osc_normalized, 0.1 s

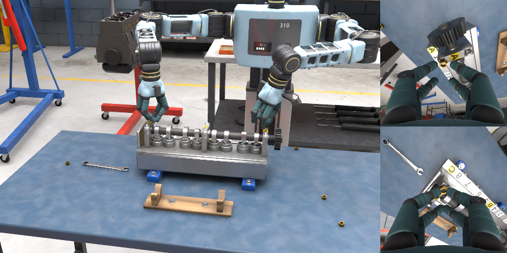R 526 -379 986, 0 0 -100, -67 75 0, 7, tips 19 -11 130, 19 12 130, -19 5 128, -19 -6 128. L 501 -23 992, -12 -27 -96, 91 -41 1, 21, tips 19 19 131, 19 -19 131, -19 -18 131, -19 18 131. Base. Camera 1728 -16 1516, -89 -18 -41, -19 98 -1

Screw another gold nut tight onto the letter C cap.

[0.000, 0.000, 0.000, 0.000, 0.000, 0.000, 1.00, 0.000, 0.000, 0.000, 0.000, 0.000, 0.000, 0.000, 0.000, 0.000, 0.000, 0.000, 0.000, 0.020, 0.006, 0.001, -0.002, 0.003, 0.328, 0.62, 0.000, 0.000, 0.000, 0.000, 0.000, 0.000, 0.000, 0.000, 0.000, 0.000, 0.000, 0.000, 0.000, 0.000, 0.000]
